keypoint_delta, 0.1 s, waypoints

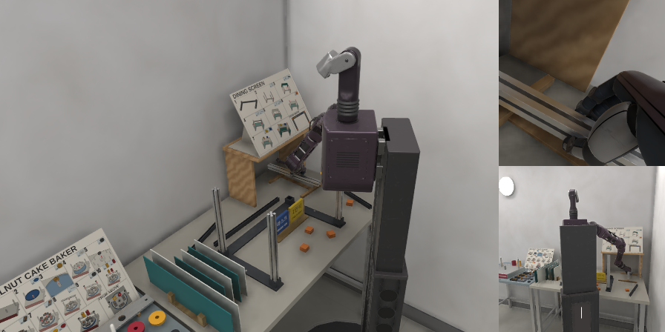R 147 1114 1835, -22 92 33, 61 -13 78, 16, tips 13 25 104, 19 54 105, 3 54 105, -10 53 102, -23 53 92. Base. Camera 1157, -3 50 87, 100 7 0

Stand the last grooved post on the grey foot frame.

R552472458508497512490501489t502528488i499483494m500492497r500496499l500500500 B500500500
